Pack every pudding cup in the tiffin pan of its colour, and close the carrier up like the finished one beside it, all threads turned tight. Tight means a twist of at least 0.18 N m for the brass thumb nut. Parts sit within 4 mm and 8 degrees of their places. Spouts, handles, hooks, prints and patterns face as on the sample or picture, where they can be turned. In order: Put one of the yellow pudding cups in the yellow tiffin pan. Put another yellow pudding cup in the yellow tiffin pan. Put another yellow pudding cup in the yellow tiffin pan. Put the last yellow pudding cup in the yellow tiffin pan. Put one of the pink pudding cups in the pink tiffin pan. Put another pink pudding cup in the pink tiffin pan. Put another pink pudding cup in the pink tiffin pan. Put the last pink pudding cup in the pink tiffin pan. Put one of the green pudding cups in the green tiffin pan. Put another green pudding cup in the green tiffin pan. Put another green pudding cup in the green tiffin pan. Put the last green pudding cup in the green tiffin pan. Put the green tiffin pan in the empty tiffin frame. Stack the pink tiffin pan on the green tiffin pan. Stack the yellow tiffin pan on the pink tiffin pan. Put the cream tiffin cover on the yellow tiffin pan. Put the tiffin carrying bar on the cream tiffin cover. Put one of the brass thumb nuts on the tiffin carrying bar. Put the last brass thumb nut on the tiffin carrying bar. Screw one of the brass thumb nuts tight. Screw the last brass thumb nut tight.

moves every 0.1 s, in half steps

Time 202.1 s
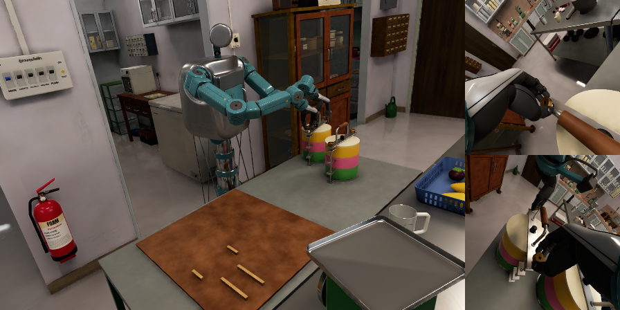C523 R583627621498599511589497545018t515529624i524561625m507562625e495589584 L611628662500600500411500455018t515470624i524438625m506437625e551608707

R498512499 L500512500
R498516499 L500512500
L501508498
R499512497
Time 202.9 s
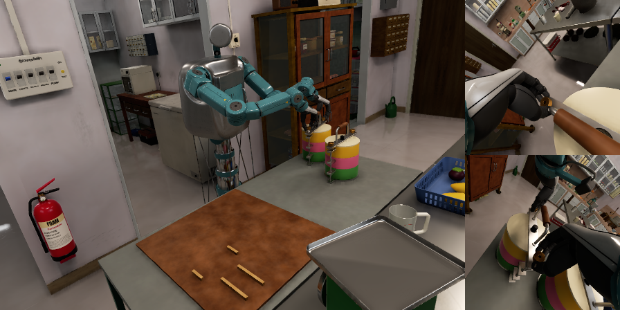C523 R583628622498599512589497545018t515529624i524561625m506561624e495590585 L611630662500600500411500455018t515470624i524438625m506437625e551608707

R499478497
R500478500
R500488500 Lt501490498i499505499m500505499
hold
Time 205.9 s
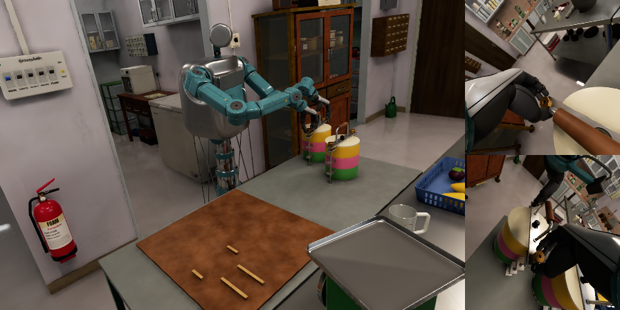C523 R583630621500600500589500545027t514525624i524567625m506567625e495589585 L611630662500600500411500455028t514475624i524431625m506432625e551608707

Rm500501500
Rm500501500 Lm501499500
Rt501502500i500498500m500497500 Lt501496500i500503500m501502500
R500500500500504500500t501505500i500495500m500495500 L500500500500502500500t501494500i500505500m500505500
R500500500500506500500m500495500 L500500500500506500500i500505500
R500500500500510500500t500504500i500495500m500495500 L499500502500512500500t500495500i500505500m500505500
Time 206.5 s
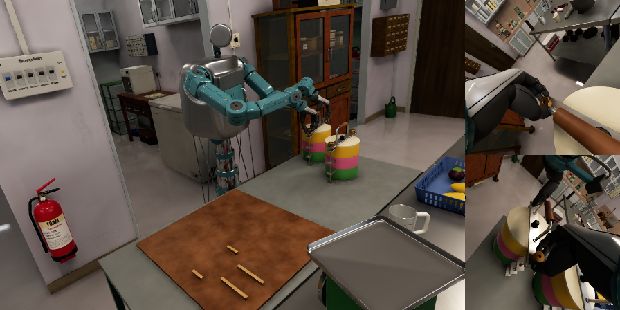C523 R583630621500600500590500543021t515529624i524565626m507564625e495590585 L611630662500600500410500456021t515471625i524435625m506435626e551608707

R498500499500520500500t500499500i499500500m500495500 L499500502498522499500t500501500i500505500m500499500
R497502501500554500500t500502499i499498499m500499499 L500502500500552500500i500505500
R497502501499588502500t501507498i499495498m500497498e501528522 L500500500500586500500t500494498i499502499m500503498e518520582
R499500502498606499500t501512497i499493498m499494497 L499500502500606500500t501487497i499503499m500507498e532508606
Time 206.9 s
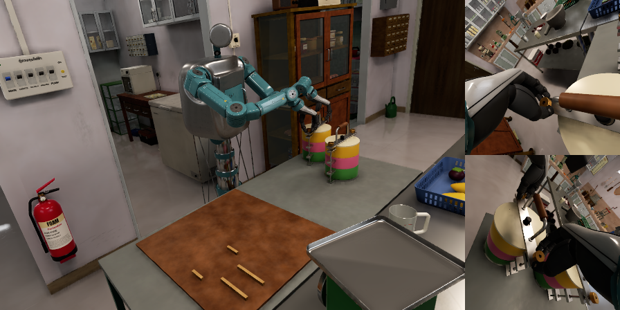C523 R582630621499600500600501508019t515530624i524564625m507563625e494593586 L611630662500600500400500492020t516471625i524439626m506435625e552612717

R502500501498612499500t502513497i499492498m499492497 L499500502500612500500t501483495i499505497m500508497
R502500501498614499500 L501500503500612500500i499506498m500506498
R502498501500614500500 L502500501499614502500t499485496
R502498501500614500500m500495498e557490590 L503500502497614501500m499507498
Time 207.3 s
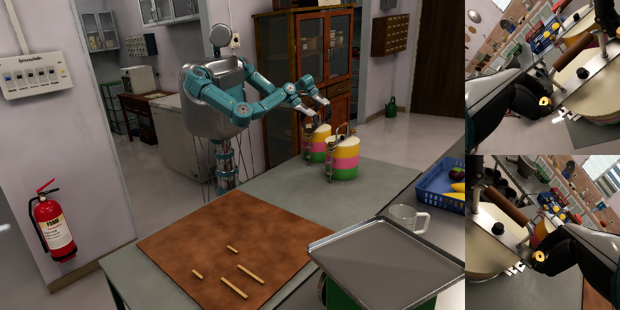C523 R582630621500600501574501433017t515530624i524563625m506561625e502596600 L611630662500600501426499568017t517469624i524438625m507436625e558610735

R502500501499614502500t502513496e562460584 L503500502497612501500
R502500501497608501500e563436575 L504498500499606502500
R502500501497600501500e559424575 L504500500499598502500
R503498499498576499500e542436563 L505498499497574501500
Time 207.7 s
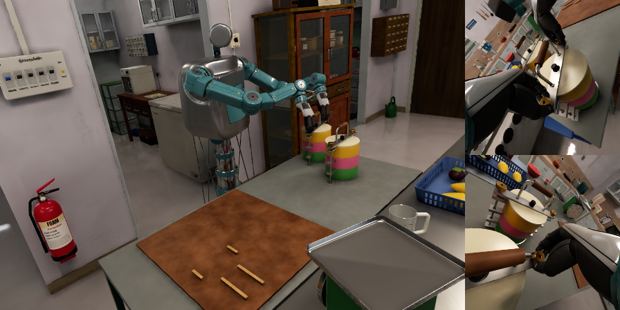C523 R582631621500600501506501400017t514530624i524563625m506561625e514585617 L611630662500600501494499600017t517469625i524438625m506437625e566601736

R501498498498538499500 L504498498497538501500t498486495m500506498
R501498498
hold
hold
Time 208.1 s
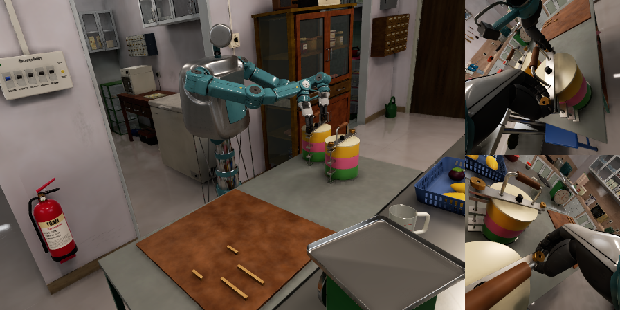C523 R582630621500600500489500401017t514530624i524563625m506561625e517582621 L611630662500600499511501599017t517469624i524438625m506437625e568598734

R504498498500496500500t502507498i500497499m500497499 L504498498500496500500t498493498i500503499m500503499
R502498497500492500500t500499500i500499500m500499500 L502498497500492500500t500500501i500499500m500501500
R502498497500488500500i500501500m500501500e499494481 L502498497500488500500t500501500m500499500
R504498498500480500500t500499500i500502500m500502500 L503500499502478501500t500501500i500498500m500498500
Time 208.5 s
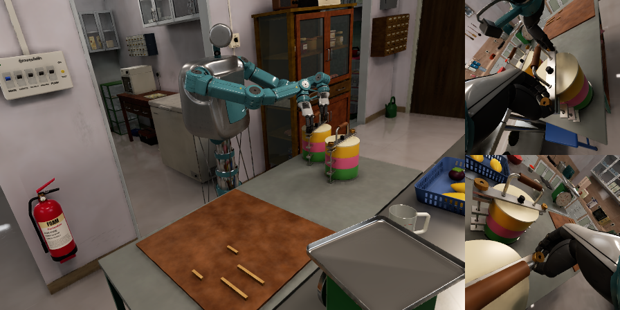C523 R582630621500600500493500400019t514528624i524563625m506561625e516581619 L611630662500600499508501600019t517471625i524438625m506437625e567599735

R504498498500446500500t500499500i500503500m500503500e486486428 L502502501502444501500t500501499i500497500m500497500
R500500500502410501500i500503500m500503500e470482391 L500502500500410500500t500502499i500497500m500497500
R496502500501392503500 L497500498500392500500i500497500
R496502500502388501500t500500499 L499498497500388500500e465542485
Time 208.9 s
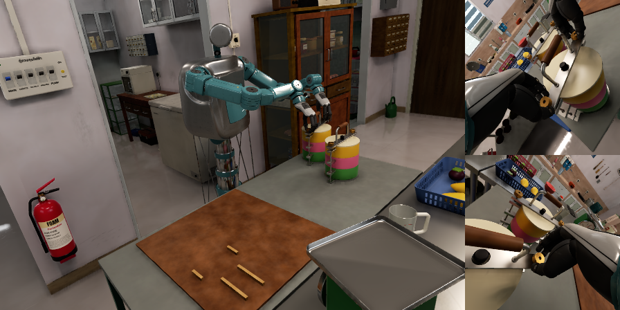C523 R583630621500600500539500408025t514526624i524566625m506565625e511579601 L611631662500600500461500592024t517473624i524435625m506434625e562605739

R498500499502386501500 L499500497500386500500t499501500i500498500m500499500
R498500499502386501500 L501500498500386500500
R500498500500386500500t500500501i500501500m500502500 L500500500500386500500t498500500
R500498500501388498500t501500501 L498500499500388500500e491492423
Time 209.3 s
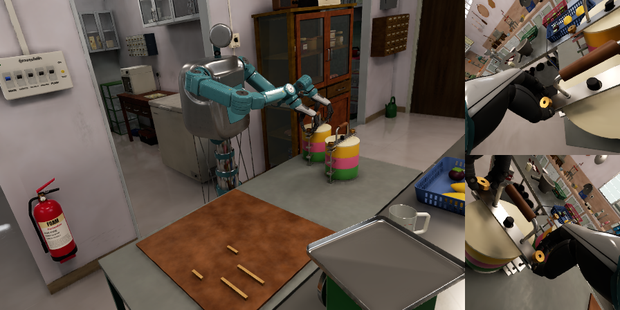C523 R582631621499600499594501465025t514526623i524566625m506565625e500578583 L611630662500600499406500534027t517474624i524432625m506432625e556611728

R500498500503396499500m500502500 L498500499503398499500
R503498499503408499500 L501500498503410499500
R503498499501428498500 L498502499502428501500
R503496499501462498500 L498500499502460501500
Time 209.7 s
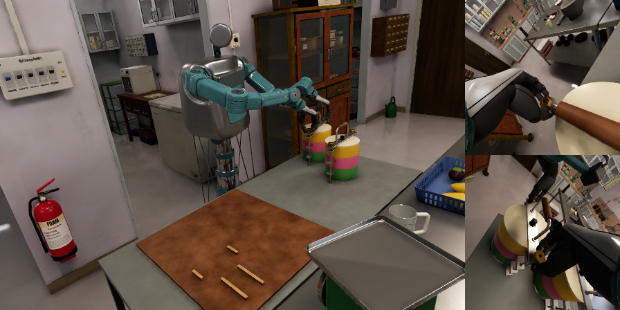C523 R583630621500600499592501540027t515526624i524568625m506568625e496575579 L611630662500600499409500460027t515474624i524432625m506432625e555607712

hold
R500500500500498500500
hold
hold
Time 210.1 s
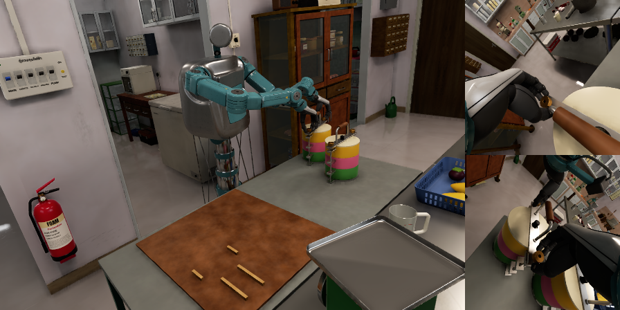C523 R583630621500600500589500545027t515526624i524568625m506568625e496575579 L611630662500600500411500455027t515474624i524432625m506432625e554607710

R500502500500504500500t500505500i500496500m500496500 L502500501500504500500t500497500i500504500m500504500
R499502502500506500500m500495500 L502500501500506500500t500496500i500505500m500505500
R499500502500510500500t500505500i500496500m500495500 L500502500500510500500i500505500m500505500e505502515
R500500500500520500500t500499500i500501500m500498500 L498502499500520500500t500497500i500505500m500502500
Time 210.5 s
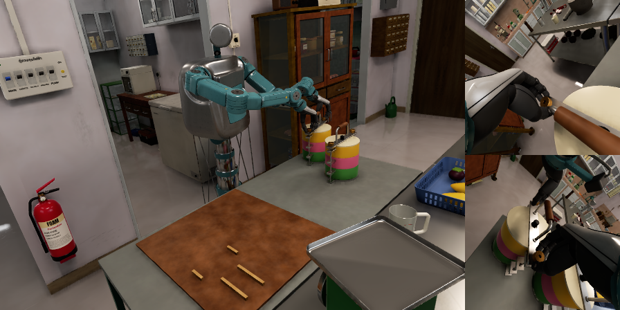C523 R583630621500600500591500541021t515529625i524565625m506564626e496576579 L611630662500600500409500458021t515471624i524436626m506436626e555607712

R500502500499546502500t501505499i500498500m500498499 L500500500500546500500t500499499i499502499
R498502499499572502500t502511497i499495499m500496498 L500500500500574500500t500493498i499504498m500504498
R500500500500592500500t502514496i499492498m500494497 L499502502500592500500t501488497i499505498m500507497
R502498501501606498500 L499500502500604500500t501487497i499506498
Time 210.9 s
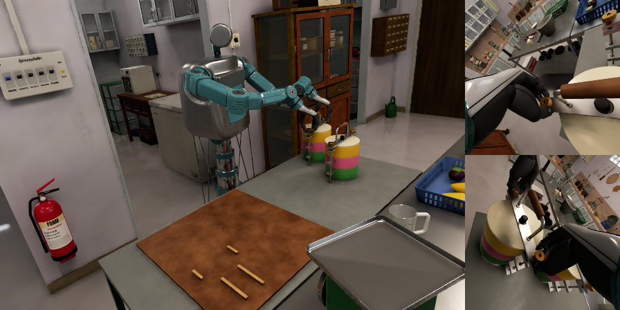C523 R582631620499600500600501496017t514532624i524565626m506562624e498577581 L611630662500600501400500505018t516470624i524437625m506437625e557610724

R503498502501612498500t502512496i499491497m500494498 L500500500499610502500e524490587
R503498502499614497500m500495499 L500500500499612502500t500489497
R503498502498614499500t503513496i498493498m500496499 L500500500499612502500
R502496501500614500500t504514496e556504599 L500500500499612502500
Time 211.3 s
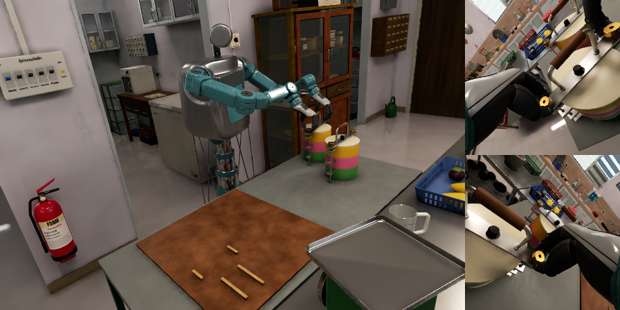C523 R582631621500600500565500424016t512530624i524562625m506561624e507581595 L611630662500600501435499576017t516469624i524437625m506437625e562606739

R502498501500608500500e555484601 L501500498497610501500
R503498499499602502500e551462600 L501500498497602501500
R503498499499588502500t506515496e544454597 L501498498497588501500
R503498499498554499500 L499498497500554500500
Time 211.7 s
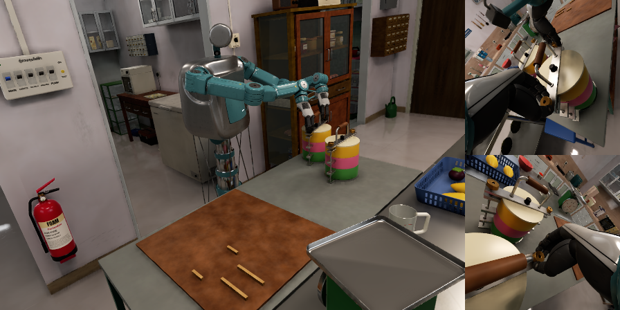C523 R582631621499600500498500400016t512530624i523563625m506561624e517575615 L611630662500600500502500600017t516470624i524437625m506437625e568597737

L499498497500520500500
hold
hold
R503498499502496501500t504510498i500496499m500497499 L498498499500496500500t499492498i499504499m500504499
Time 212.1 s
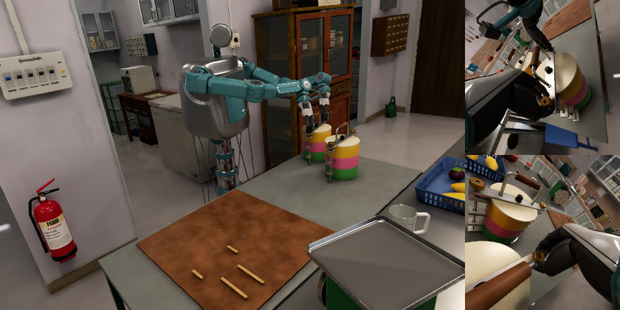C523 R582631621500600500489500401016t513531624i523563625m506561625e518575618 L611630662500600499511501599017t517470624i524437625m506437625e569596736

R503498499502492501500t501503500i500499500m500499500 L499498497500492500500t500498500i500501500m500501500
R503498499502488501500t500499500i500501500m500501500 L499500497500488500500t500501500i500499500m500499500
R503498499500480500500t500499500 L500500500500480500500t500501500i500498500m500499500
R503498499500446500500t500498500i500502500m500502500e483496437 L500502500503446499500t500501500i500497500m500498500
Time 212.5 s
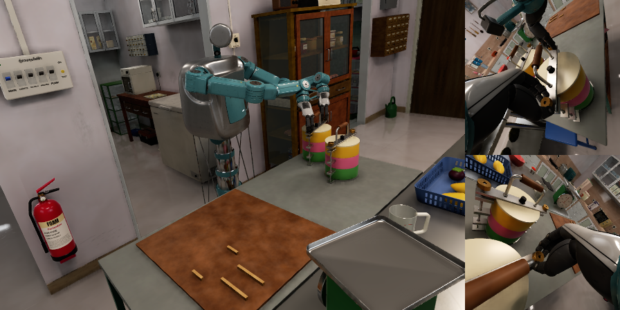C523 R583630621500600500498500400020t513529624i524565625m506562625e518575615 L611630662500600499502501600021t516472624i524436625m506436625e568597737

R501500498502408501500t500498500i500503500m500503500 L500502500502410501500m500498500
R498500499502390501500i500502500 L498500499500392500500e468544516
R498500499502388501500t500499499e452486399 L498500499500388500500t501500499
R498502499502388501500 L498500499500386500500t500500499i500499500m500498500
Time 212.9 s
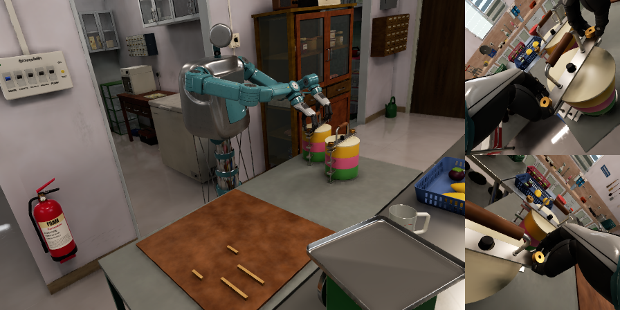C523 R583630621500600499557499418024t513527624i524567625m506565625e509573594 L611630662500600500444500583024t516473624i524434625m506435625e563605740

R498502499502386501500t501499500m500502500e445482418 L499500497500386500500t500501500
R500500500502388501500 L499500497500388500500t499501500
R500500500502392501500m500502500 L500500500501392498500i500499500
R500500500502404501500t501500500i500501500e476476470 L500502500503404499500
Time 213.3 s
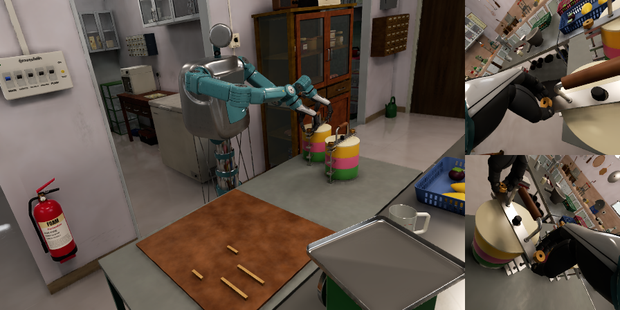C523 R582631621499600499600501495027t514526624i524567625m506567625e499570580 L611630662500600499400500506026t516474624i524433625m506433625e558609726

R503498499503416499500 L498500499502416501500
R503496499503428499500 L497500501502426501500
R503498499501454498500 L498500499503452499500
R503500499501480498500 L498502499
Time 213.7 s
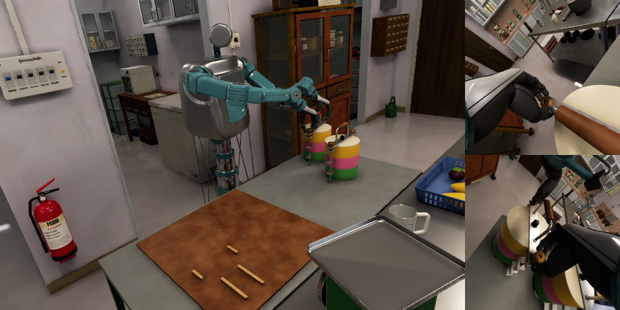C523 R583630621500600500590500543027t514526624i524568625m506568625e498568578 L611630662500600500410500456026t516474624i524433625m506433625e556606712

hold
L499502502500500500500
L500500500
hold
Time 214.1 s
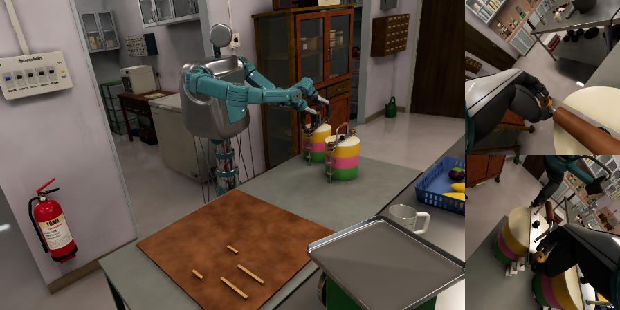C523 R583630621500600500589500545027t514526624i524568625m506568625e498568579 L611630662501600500411500455026t516474624i524433625m506433625e556606711

hold
R498500499500504500500t501504500i500495500m500495500 L500500500499504502500t499497501i500504501m500505500
R498500499500506500500 L500500500499506502500
R500500500500510500500t500504500i500495500m500495500 L500502500500510500500t500496500i500505500m500505500
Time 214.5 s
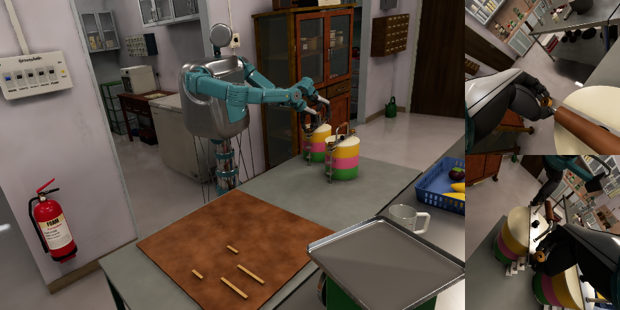C523 R583630621500600500590500543022t515528624i524565626m506565625e498568578 L611630662500600500410500457022t515472625i524435626m506435626e556606712

R500500500500520500500t500504500i500499500m500501500 L500502500500520500500t500495500i500507500m501500500
R497502501499544502500t500502499i500498499m500498499e497512501 L500500500500544500500t500499500i500507500
R498502499499568502500t501507498i499496499m500495498 L500500500500568500500t500496499i499503499m500503499
R500500500500586500500t501508497i499494498m500492497 L499502502500586500500t500490497i498504498m500506498
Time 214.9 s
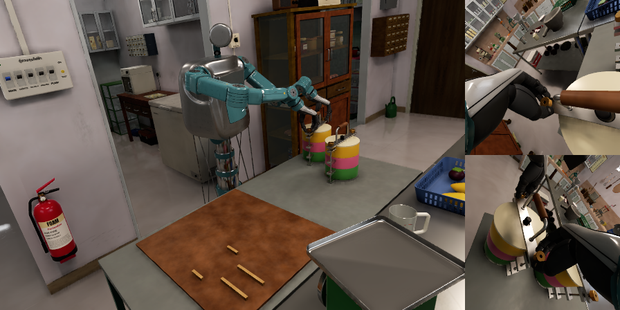C523 R582630621499600500600501507019t515531624i524564625m507565625e498570579 L611630662500600500400500494019t515471625i524438626m507436626e557608720

R501500498498600499500t501509498i499493498m499492497 L499502502500598500500t501484495i498506497m499508497e519504587
R501500498498610499500t501510497m499492497 L499500502500608500500i499507497
R501500498500614500500t501511497m499492497 L501500503499612502500i499508497m500508497
R501498498500614500500 L502500501499614502500m500508497
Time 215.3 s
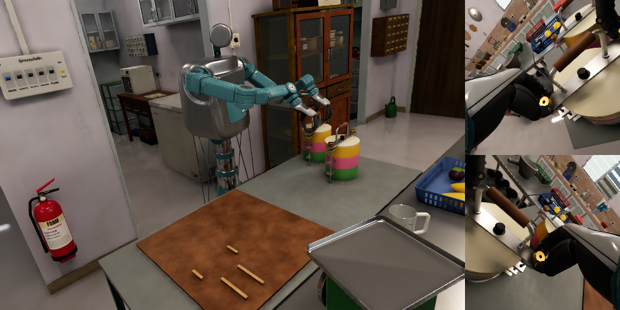C523 R583631621500600501575501434017t516530624i524562625m506563625e506574589 L611631662500600501425499566017t516469624i524438625m506437625e561607737

R498498499498614499500 L502500501499612502500
R498498499497610501500t500512497e548506601 L502498501499610502500
R498500499499602502500e545488602 L502498501497602501500
R499498497500592500500 L503498499497592501500
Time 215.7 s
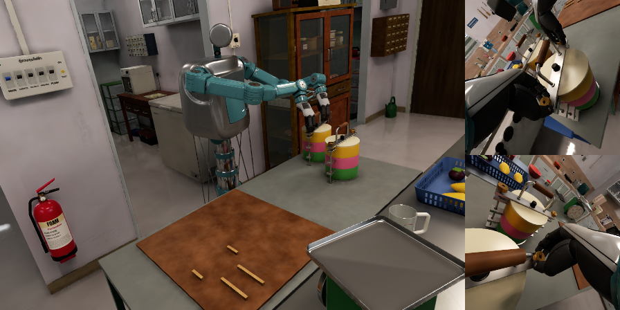C523 R583630621500600501507501400017t515530624i524562625m506563625e516575609 L611631662500600500492500600017t516470624i524438625m506437625e567599740

R498498499498560499500 L501498498498560499500
L501498498500526500500
Lt498485496
hold
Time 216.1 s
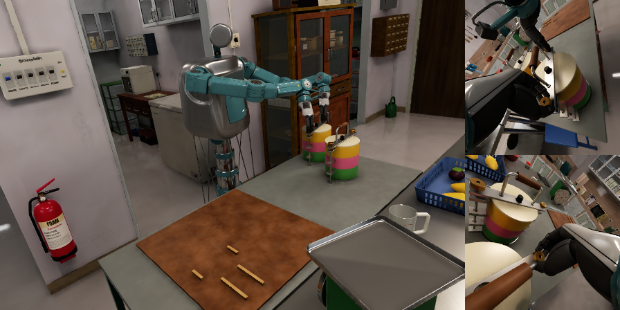C523 R583630621500600500489500401017t516531624i524562625m506563625e519574619 L611631662500600500512500599017t516470624i524439625m506437625e570595736

R500500500500500500500
hold
hold
hold
R498500499500494500500t500510497m500495498 L501498498500494500500t499486496i499507498m500506498
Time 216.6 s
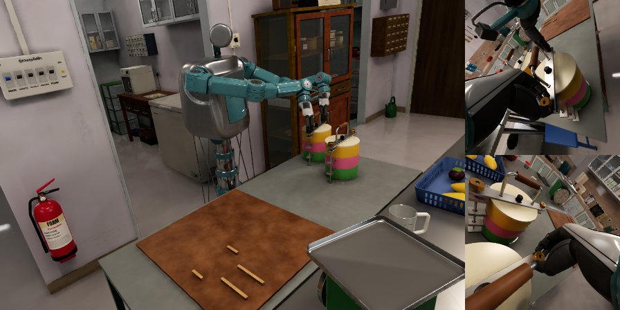C523 R583630621500600500488500401017t515531624i524563625m506563625e519574619 L611631662500600500512500599017t516470625i524439625m506437625e570595736

R498500496500490500500t500505499i499498499m500498499 L502498497500490500500t499494498i499503499m500503499
R498500496500486500500t500499500i500501500m500501500 L502498497500488500500t500501500i500499500m500499500
R499500497502478501500 L501498498500480500500
R499500497502444501500t499499500i500502500m500502500 L503500499500444500500t500501500i500498500m500498500
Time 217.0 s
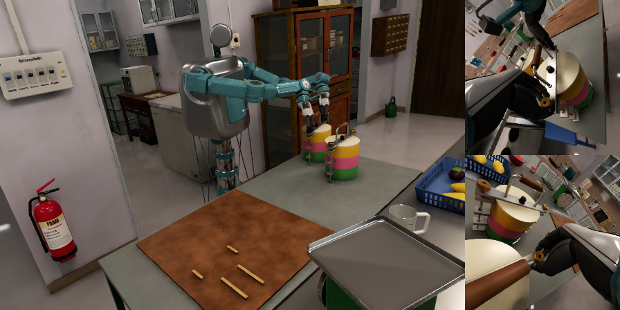C523 R583630621500600500495500400020t516529624i524564625m506564625e518574615 L611630662500600500505500600020t516472625i524438625m507437625e569597738

R499500497500408500500t499498500i500502500m500502500 L500500500500408500500t500501500i500497500m500498500
R498500496500390500500i500502500m500502500e455490389 L498500499500392500500t500503500i500496500m500496500
R499500497500386500500 L498500499500388500500i500496500
R500500500500386500500i500501500m500501500 L499500497498386499500t500502500
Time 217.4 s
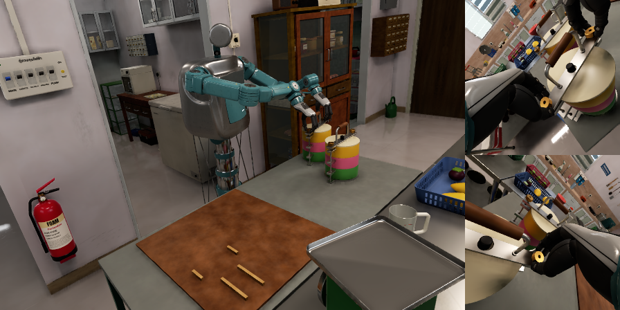C523 R583630621500600500564500423024t516527624i524566625m506567625e509573594 L611630662500600501435499576027t515475625i524434625m507433625e564603741

R497502501502386501500i500501500e445484418 L501500498498386499500t500500499
R498500499502386501500 L501500498500388500500t500499500
R498498499502390501500t500499500e458478448 L500498500502392501500
R498500499501402498500e473474466 L500500500502404501500
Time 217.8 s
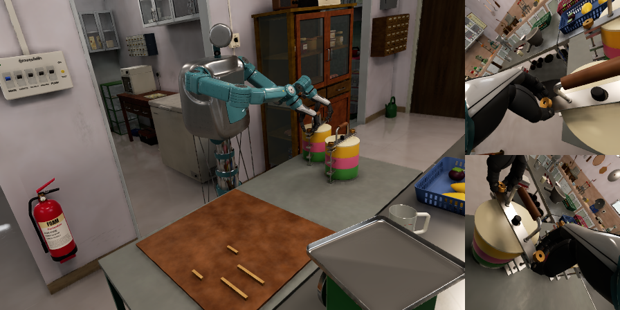C523 R582631621498600499600502494025t515527624i525567625m506567625e500570580 L611630662499600499400500506028t515475624i524432625m507432625e560607727

R501498498501414498500 L500500500503416499500
R503498499503426499500 L498500499503426499500
R503498499503452499500 L498500499502452501500
hold
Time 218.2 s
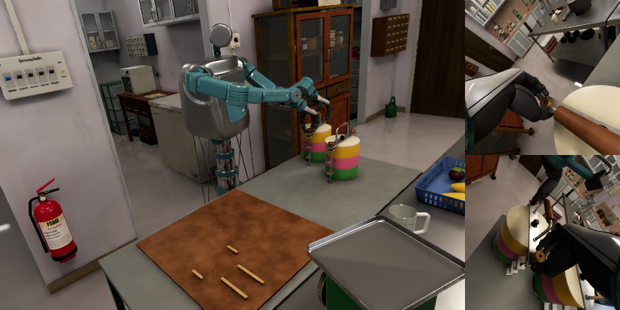C523 R583630620499600500590501544026t515526624i525567625m506567625e498568579 L611630661500600500410500456027t515474625i524432625m507432625e557605713

L499500502500496500500
hold
Ri499500500
Rm501501500
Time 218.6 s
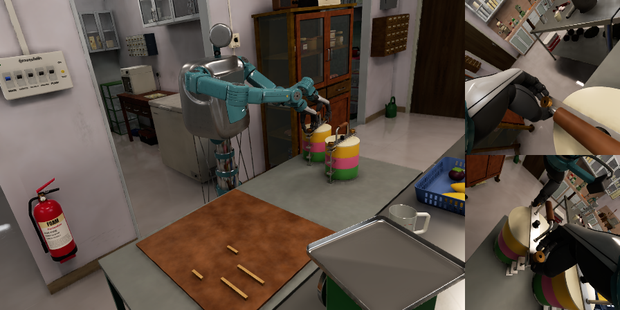C523 R583630621499600500589501545026t515526624i524567625m506567625e498568579 L611630662500600500411500454027t515474625i524432625m507432625e557605712

hold
Rt500505500i500496500m500495500 L502500501500502500500t500494500i500505500m500505500
R500500500501504498500m500495500 L502502501501504498500
R500500500501508498500i500495500m500495500 L502502501501508498500t500494500i499506500m500505500
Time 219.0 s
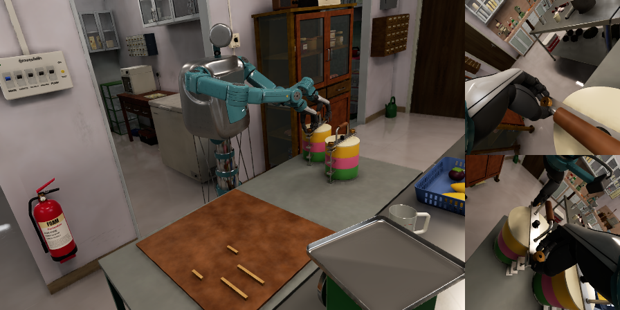C523 R583630621500600500590500544021t516529624i524566625m506565625e498568578 L611630662500600500410500456021t515471625i524435626m507435626e557605713

R498500499500512500500t500501500i500501500m500501500 L500500500500514500500t500500499m500501500
R497502501499528502500t500504499i499497499m500497499 L500502500500528500500t500493498i499503499m500503499
R497502501499554502500t501509497i499495498m500494497e499520502 L500502500500554500500t501488496i499505498m500505497
R500500500500574500500t501513496i499492498m500492497 L500500500500574500500t501483495i499506498m499507497
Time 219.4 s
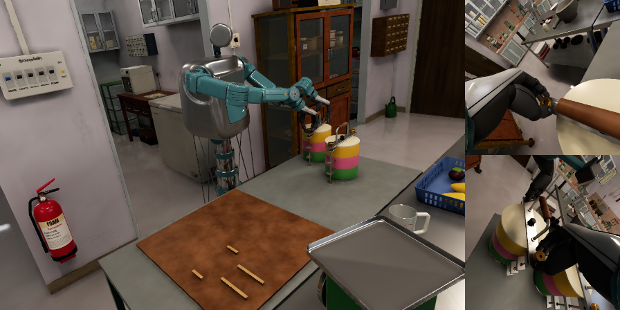C523 R582630621499600500597501523019t515531624i524565625m507565625e498569578 L611630662500600500403500477019t516470624i524437625m507436625e558607719

R500500500498592499500i499492498 L500500500499590502500i499506498
R500500500498604499500t502511497 L500500500499604502500t500485496
R502500501500612500500 L502500501500612500500
R503500499500614500500 L502500501500612500500
